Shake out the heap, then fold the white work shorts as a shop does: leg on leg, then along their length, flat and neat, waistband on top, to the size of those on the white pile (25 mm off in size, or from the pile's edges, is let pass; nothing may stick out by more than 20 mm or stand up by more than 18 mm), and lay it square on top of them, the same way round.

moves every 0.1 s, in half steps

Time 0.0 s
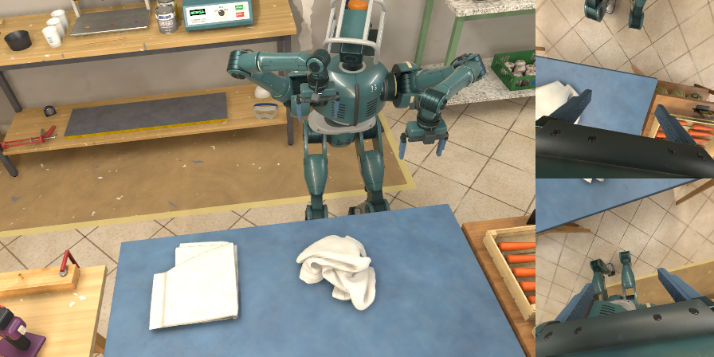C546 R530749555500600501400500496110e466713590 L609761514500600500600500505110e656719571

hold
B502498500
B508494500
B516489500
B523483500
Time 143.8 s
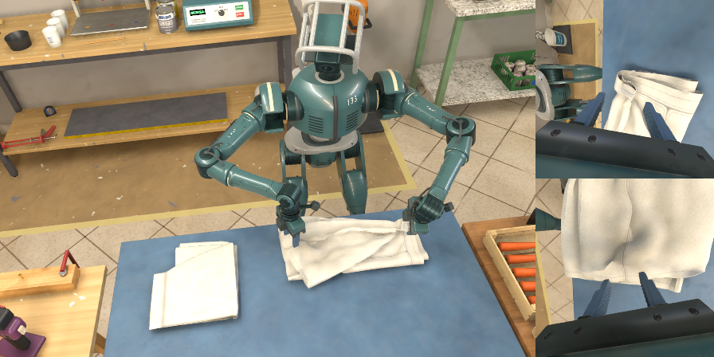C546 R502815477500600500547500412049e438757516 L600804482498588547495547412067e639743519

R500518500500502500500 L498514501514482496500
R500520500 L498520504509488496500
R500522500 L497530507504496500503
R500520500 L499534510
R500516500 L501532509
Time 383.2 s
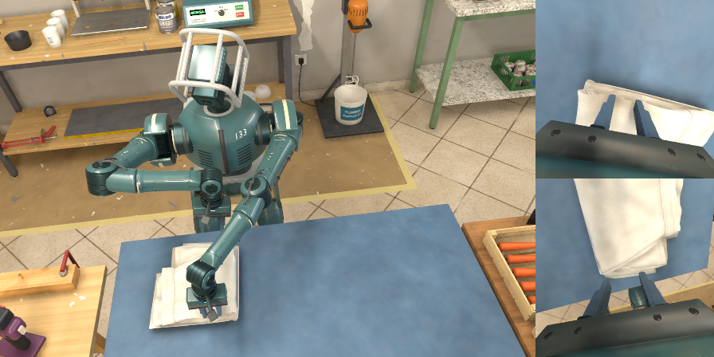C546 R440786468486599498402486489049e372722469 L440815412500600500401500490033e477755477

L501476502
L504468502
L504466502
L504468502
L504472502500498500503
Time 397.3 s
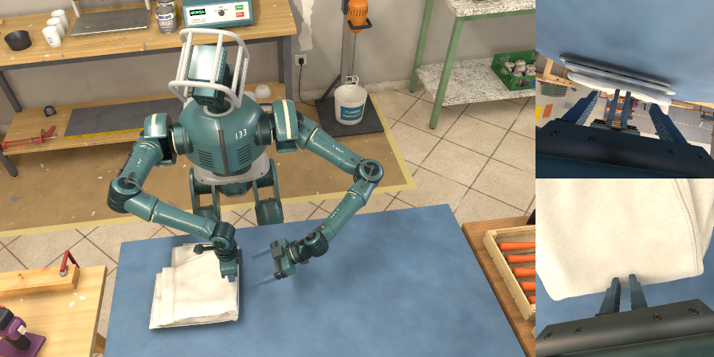C546 R453814443499600500489500599016e385733463 L471808444411544491510500401089e567771506

R502464473
R504478457
R504494447
R505506449
R502506466
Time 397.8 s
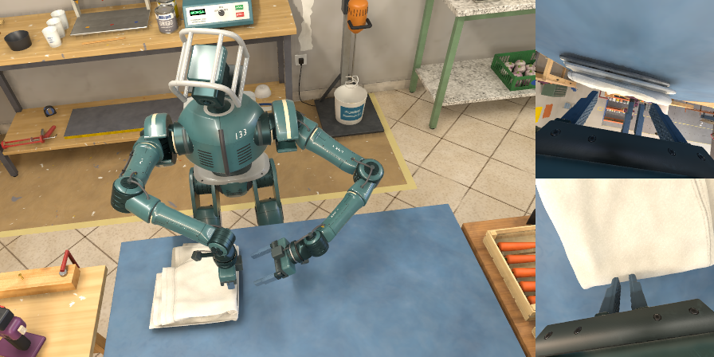C546 R454809433499600501489499599016e388734463 L471808444411544491510500401089e567771506

R502502485
hold
hold
hold
R500508496
R501516494499502498500
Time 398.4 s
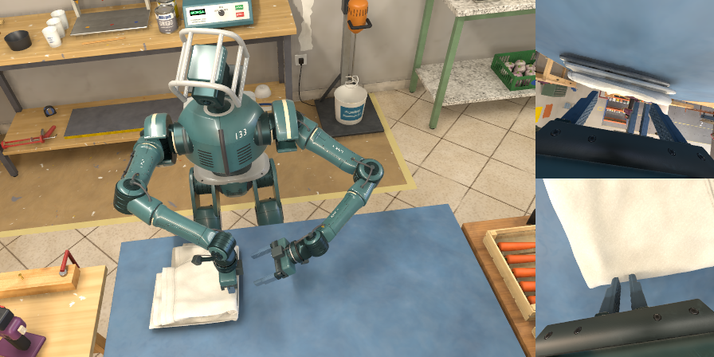C546 R454810429499600500489500599016e389735463 L471808444411544491510500401089e567771506

R502522496e504504500
R500524500
R500524500
R500526500
R500522500
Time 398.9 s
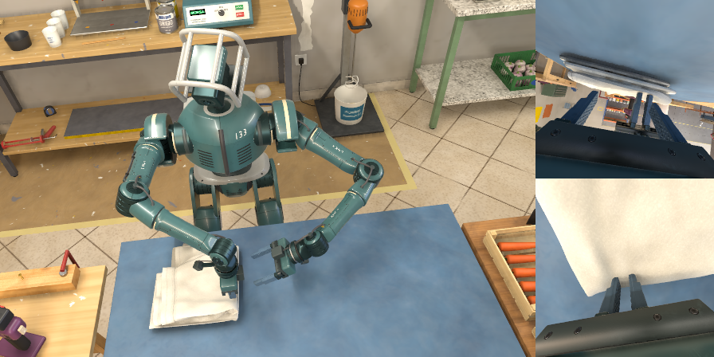C546 R454816429500600500490500599016e390738462 L471808444411544491510500401089e567771506

R500518500
hold
R498510501
R498498501
R497482499
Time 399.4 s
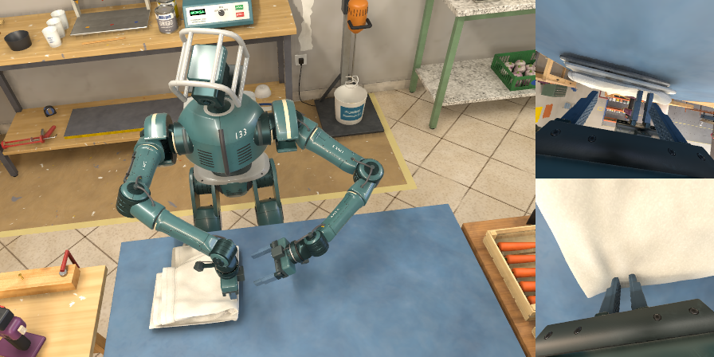C546 R454817429500600499490501599016e390738462 L471808444411544491510500401089e567771506

R500466496
R501458490
R503466475
R505480456
R507498448
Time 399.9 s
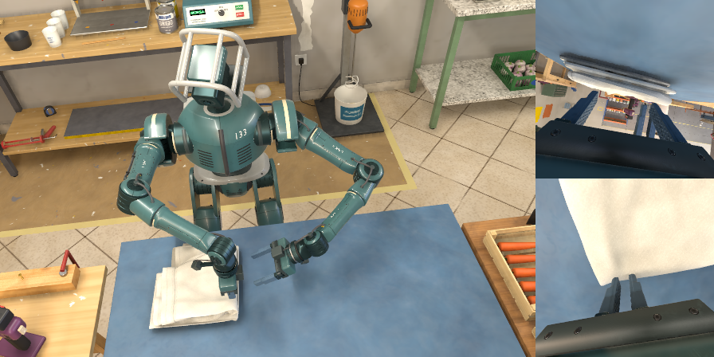C546 R455809425500600500490500599016e393736462 L471808444411544491510500401089e567771506

R505512449
R502528466
R499534484
R500534496
R502528499
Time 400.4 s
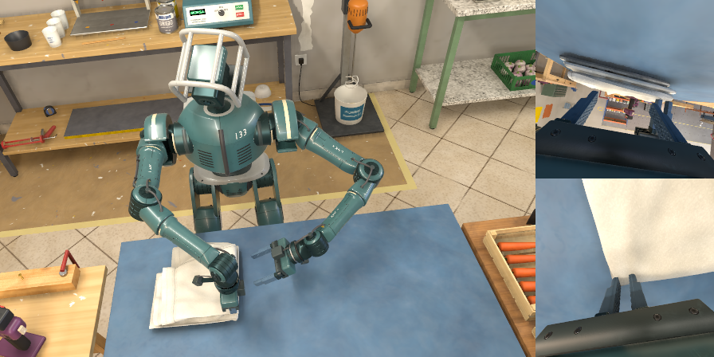C546 R456815415500600500490500599016e398743462 L471808444411544491510500401089e567771506

R500522500
R500518500
hold
hold
R498500501
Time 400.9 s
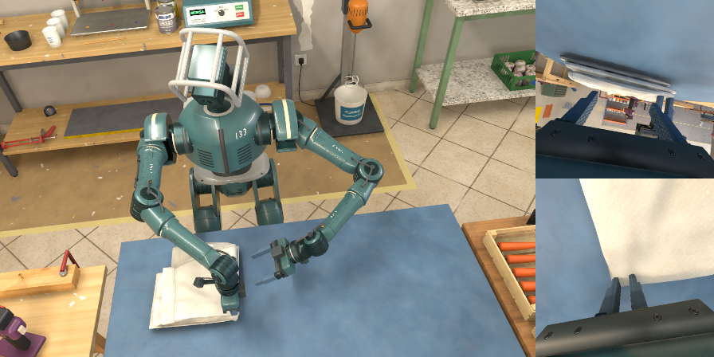C546 R456817415500600499490501599016e399744462 L471808444411544491510500401089e567771506

R498484501
R498470501
R498458501
R492458498
R486464497
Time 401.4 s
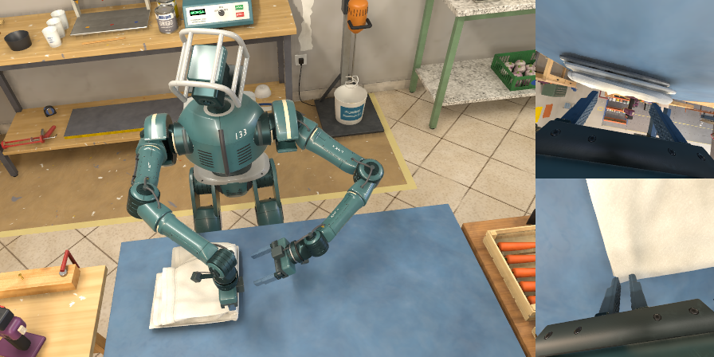C546 R455810416500600500490500599016e397739462 L471808444411544491510500401089e567771506

R483478496
R483490496
R489496498
R494498499
hold
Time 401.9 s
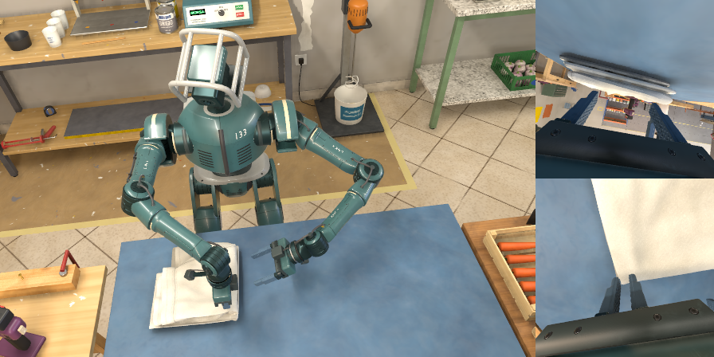C546 R452805415500600500490500599016e394737462 L471808444411544491510500401089e567771506

hold
R486502497
R469504496500500500496
R455506493
R447506491500500500496e463490502
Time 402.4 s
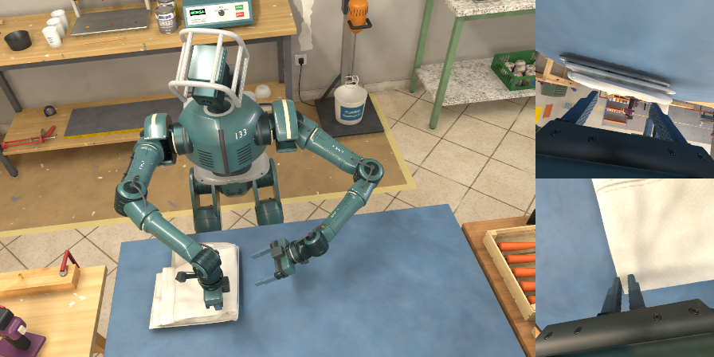C546 R444806413500600500490500599010e389737462 L471808444411544491510500401089e567771506

R442506492e459494503
R442506492e457498504
R442508492e458500505
R445508492e461502506
R452512492
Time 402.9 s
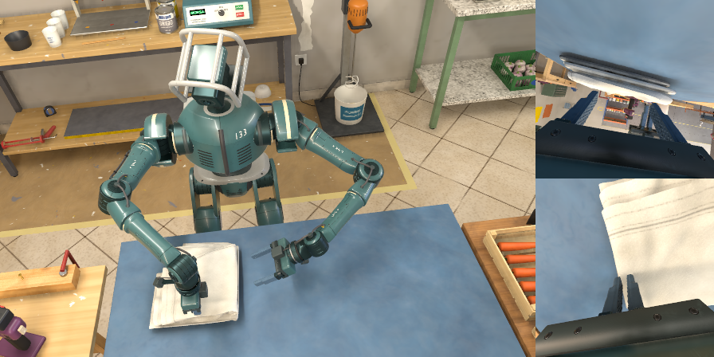C546 R430808411500600500490500599010e377736464 L471808444411544491510500401089e567771506

R463516495501500502503
R480528499501500502503
R494536499500500500494
R499534498
R500526500
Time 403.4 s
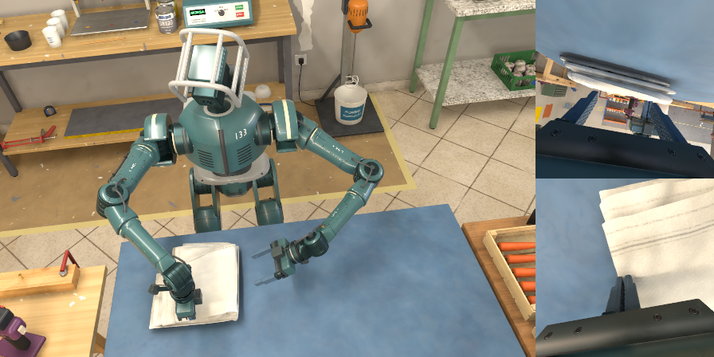C546 R425816410500600500490500599004e375740464 L471808444411544491510500401089e567771506

R501520502
R500514500
R500510500
R500506500
R500494500
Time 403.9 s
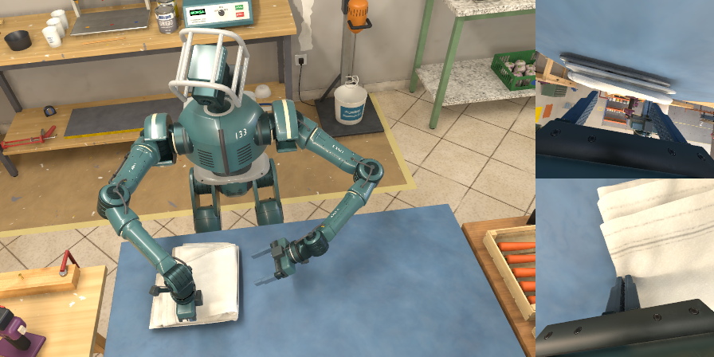C546 R425817411500600500490500599004e375741463 L471808444411544491510500401089e567771506

R500480500
R497468499
R493462500
R482468497
R469480496
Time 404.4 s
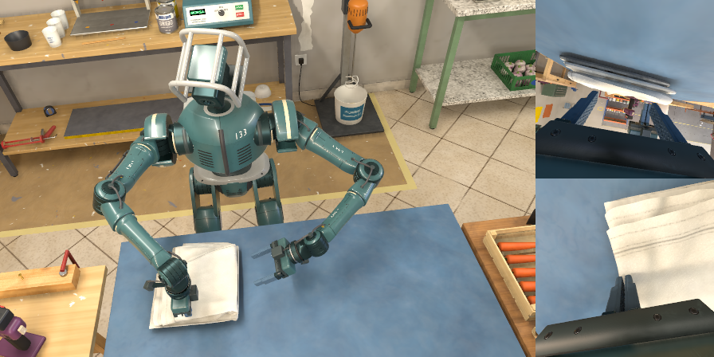C546 R422809410500600500490500599003e373738464 L471808444411544491510500401089e567771506

R462498496
R463512495
R476526496
R490532499
R497532499
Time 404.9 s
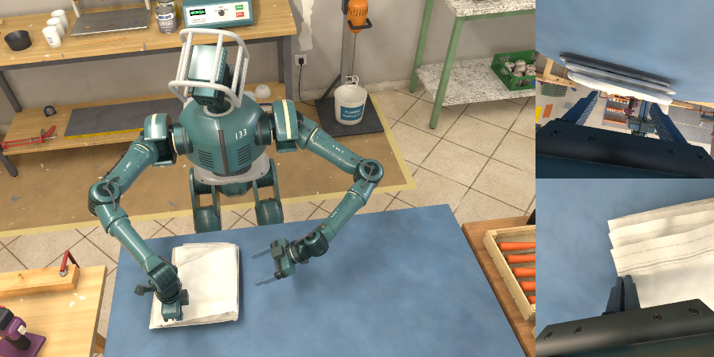C546 R416815409500600500490500599003e368740465 L471808444411544491510500401089e567771506

R500526500
R500520500
R500514500
R500510500
R500506500
R500494500
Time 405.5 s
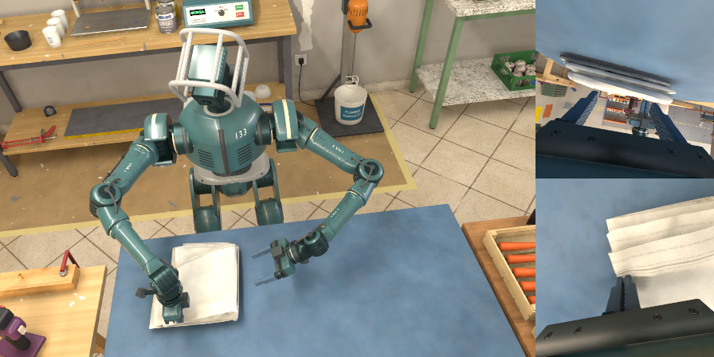C546 R416817409500600500490500599003e369742465 L471808444411544491510500401089e567771506

R500480500
R497468499
R493462500
R481468500
R470480498e482484509
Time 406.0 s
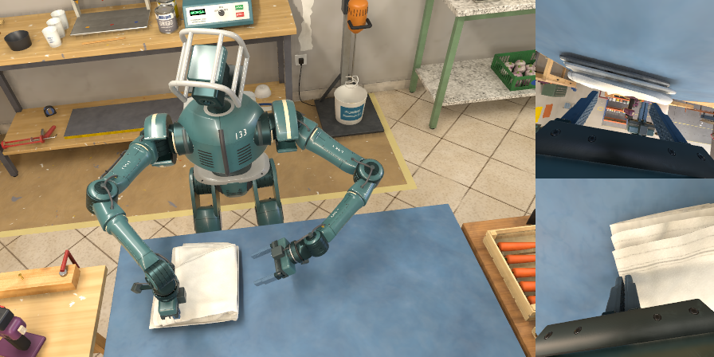C546 R413810409500600500490500599003e366738466 L471808444411544491510500401089e567771506

R463498498
R462512496
R475526497
R489534498
R497534499
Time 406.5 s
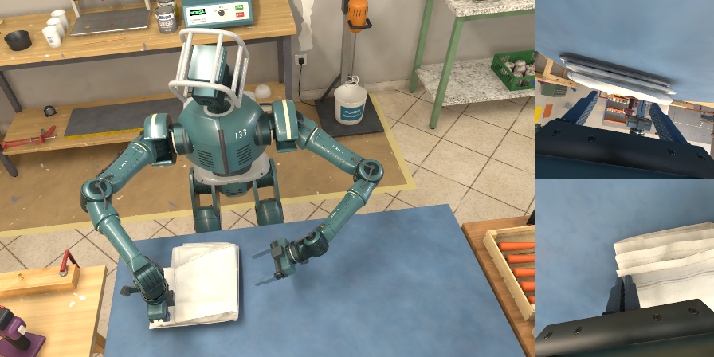C546 R406814409500600500490500599003e363739468 L471808444411544491510500401089e567771506

R500528500
R500520500
R501516502
hold
R500508500
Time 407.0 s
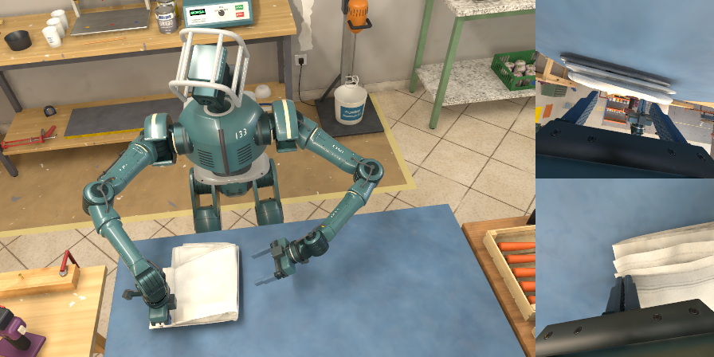C546 R406818409500600500490500599003e363742467 L471808444411544491510500401089e567771506

R500496500
R500480500
R499464503
R499454506
R498454511
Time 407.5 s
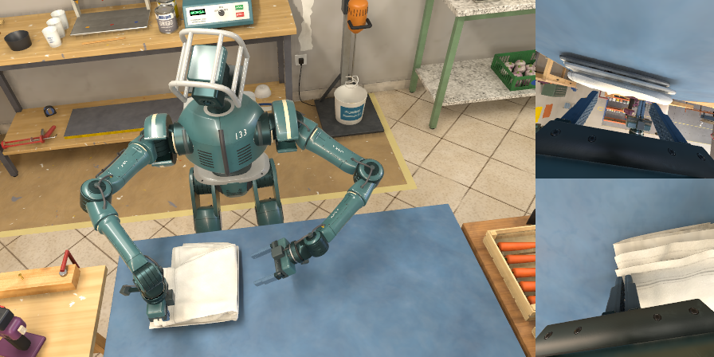C546 R406812409500600500490500599003e362738468 L471808444411544491510500401089e567771506

R497460518
R495470522
R496484524
R498494515
R498496508
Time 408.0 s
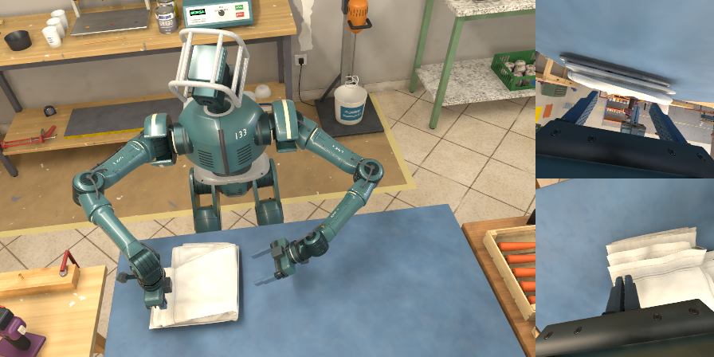C546 R405804414500600500490500599003e357734471 L471808444411544491510500401089e567771506

R495492518
R489486535e472480520
R483482556
R481480567
R479486568
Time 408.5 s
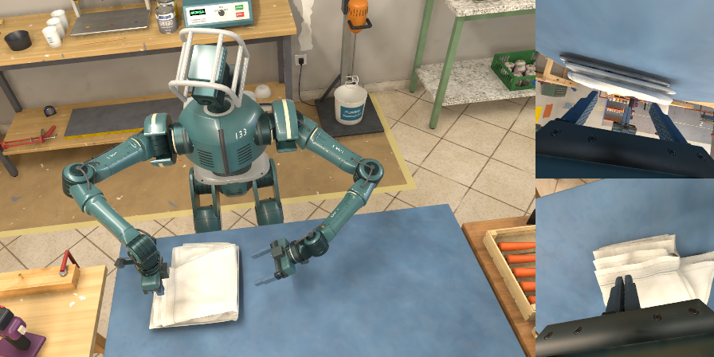C546 R402800426500600500490500599003e348730477 L471808444411544491510500401089e567771506

R483490563
R487494558
R489498553
R488502548
R491500541
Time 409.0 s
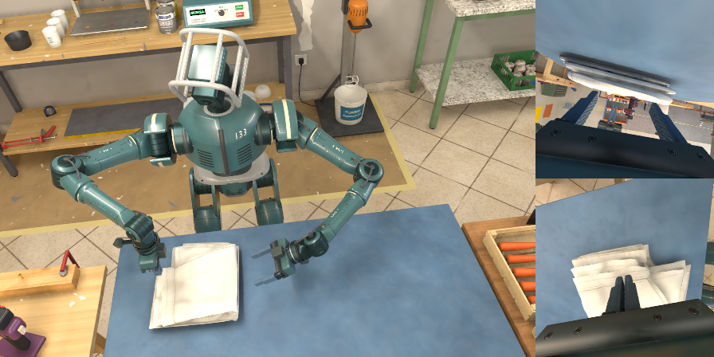C546 R398799441500600500490500599003e338730486 L471808444411544491510500401089e567771506

R494500532e486496516
R497500521e492496510
R498500511500500500500e496500505
Re499498503
hold
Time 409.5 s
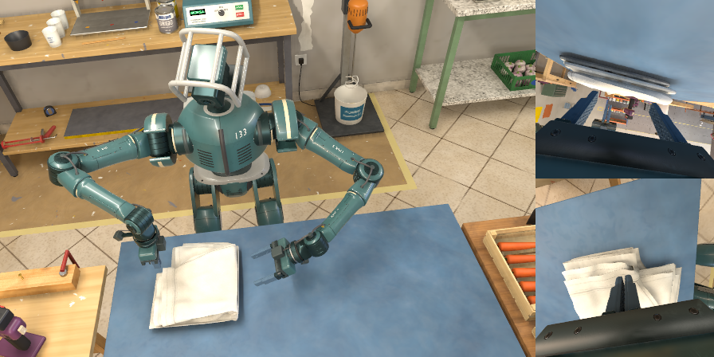C546 R397799446500600500490500599003e336729489 L471808444411544491510500401089e567771506

hold
hold
R501504502
R501508502
R502510503
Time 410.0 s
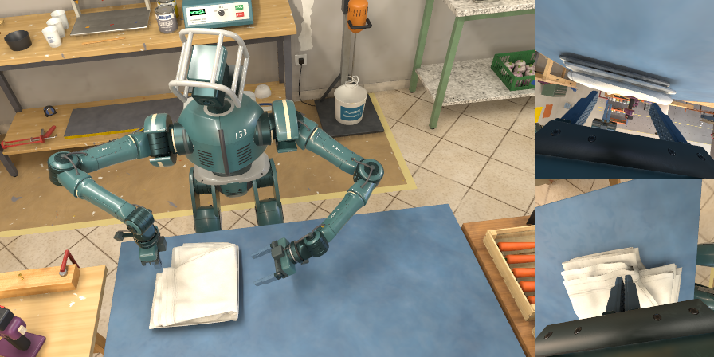C546 R397800447500600500490500599003e336730489 L471808444411544491510500401089e567771506

R503510505
R503510505
R502510503
R500512504
R500512504
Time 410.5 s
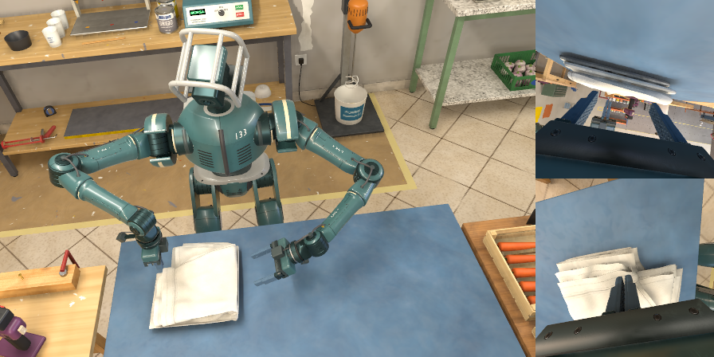C546 R398803448500600500490500599003e336731488 L471808444411544491510500401089e567771506

R502510503
R503510505
R503510505
R502510503
R502510503
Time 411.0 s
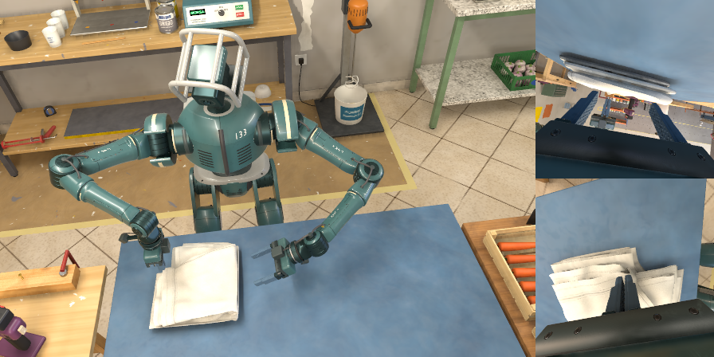C546 R398806449500600500490500599003e336732488 L471808444411544491510500401089e567771506

R502510503
R502510503
R502510503
R502512503
R501512502
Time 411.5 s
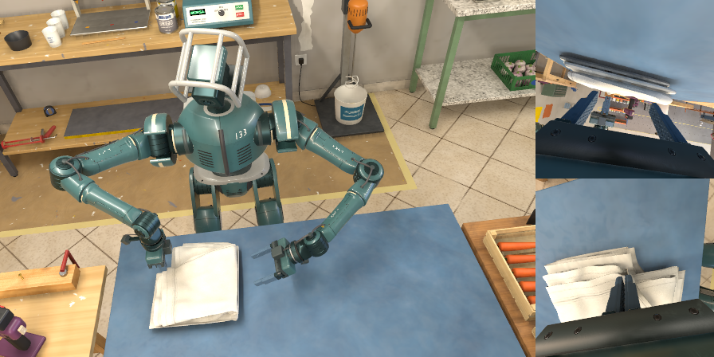C546 R399809450500600500490500599003e336733487 L471808444411544491510500401089e567771506

R500510500
R500510500
R500512500
R500512500
R500512500
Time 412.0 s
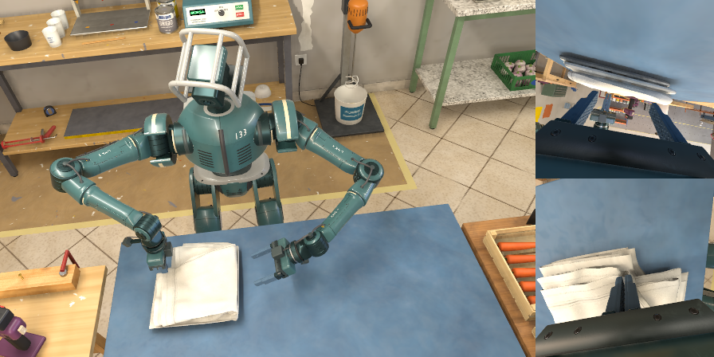C546 R399812450500600500490500599003e337734486 L471808444411544491510500401089e567771506

R500512500
R500510500
R500510500
R500512500
R500512500
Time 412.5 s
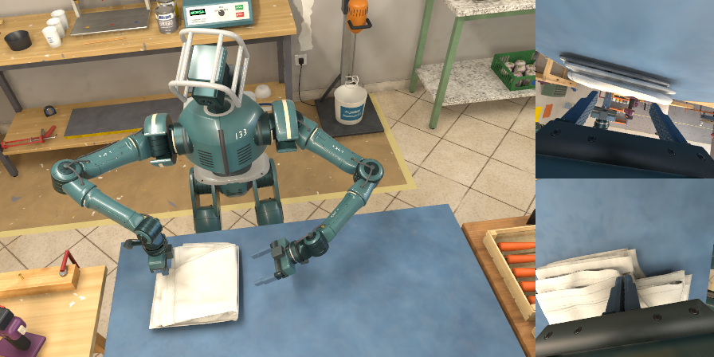C546 R399815450500600500490500599003e337735486 L471808444411544491510500401089e567771506

R500512500
R500512500
R500512500
R500512500
R498512501
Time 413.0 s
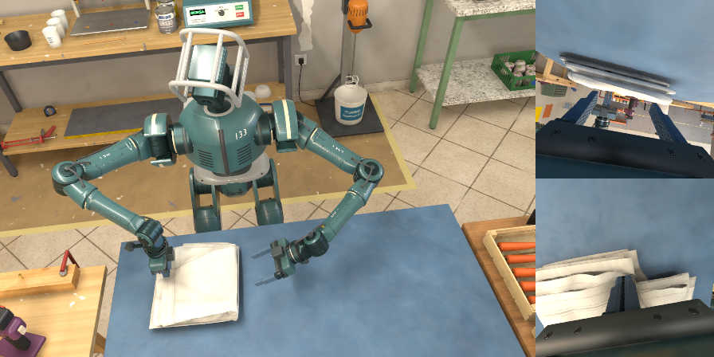C546 R399818450500600500490500599003e337736485 L471808444411544491510500401089e567771506

R498512501
R498512501
R498514501
R500500500500500500500
R498500501
hold
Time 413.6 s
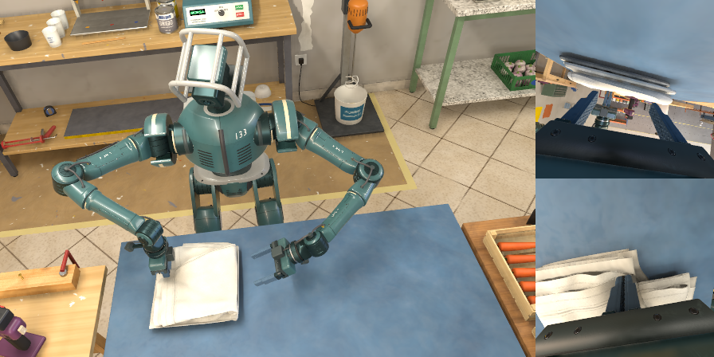C546 R399818450500600500490501599003e337737485 L471808444411544491510500401089e567771506

hold
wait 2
R498498501501500502500
R498492501
R498486501
R500480500
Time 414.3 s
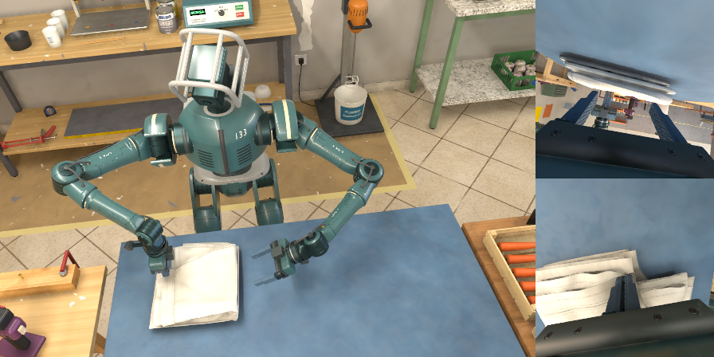C546 R399816450500600500490500599003e337736486 L471808444411544491510500401089e567771506

R500476500
R500474500
R501476502
R501478502501500502500
R503478501
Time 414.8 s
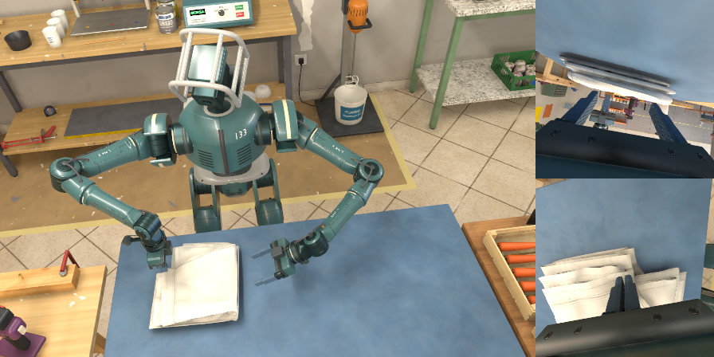C546 R399810450499600500490500599003e336734487 L471808444411544491510500401089e567771506

R507476500
R511478502
R515478502
R514482500
R510490501
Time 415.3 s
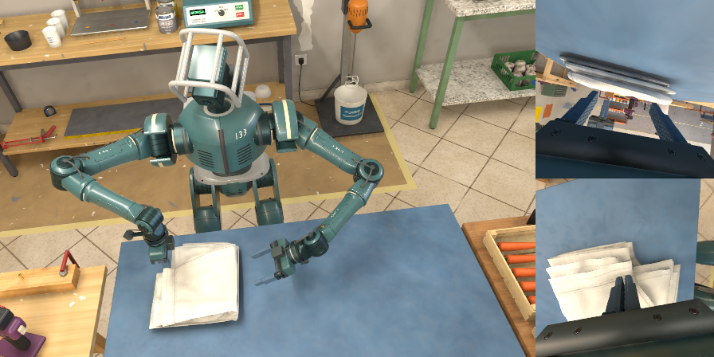C546 R402804451499600500490500599003e338731486 L471808444411544491510500401089e567771506

R506496501
hold
hold
hold
R498504489
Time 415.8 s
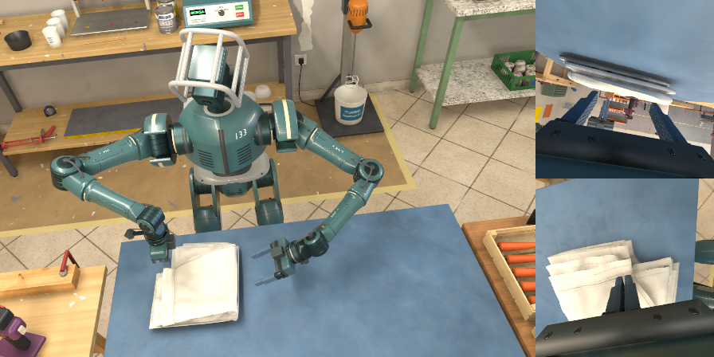C546 R403803451499600500490500599003e338731486 L471808444411544491510500401089e567771506

R495508477
R494510468
R493510464499500498500e509500492
R494512461
R493512459
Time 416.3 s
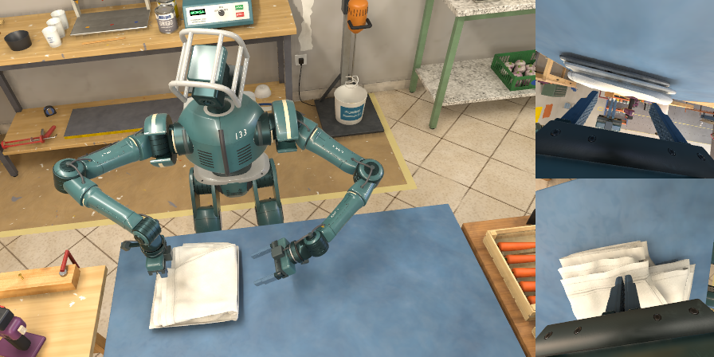C546 R401806441500600500490500599003e341732483 L471808444411544491510500401089e567771506

R494512461
R492514462
R494516468499500498500
R497520476
R499528487
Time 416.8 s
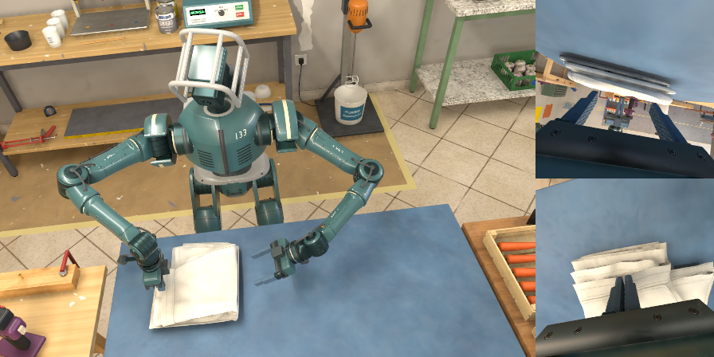C546 R400811433501600500490500599003e343735480 L471808444411544491510500401089e567771506

R498536494
R499534498
R500526500
R500518500500500500500
R500514500
